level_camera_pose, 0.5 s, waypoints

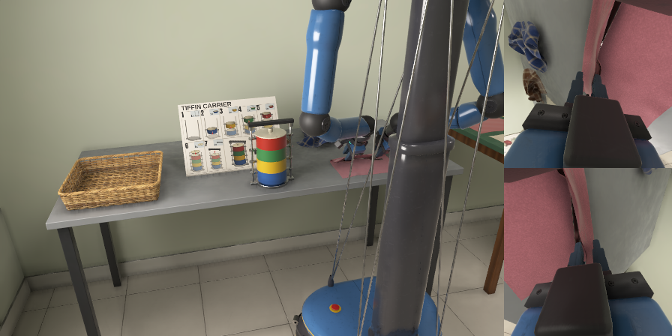R 513 672 1593, -12 78 62, -15 -63 76, 20. L 376 672 1565, -13 78 61, 16 63 -76, 20. Base. Camera 715, -2 42 91, 100 4 0
R628668648488578562485437576020 L594668641487578561516563424020 B500500500

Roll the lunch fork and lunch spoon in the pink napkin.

R628670649488578562485437576002 L594670642487578561515563424007
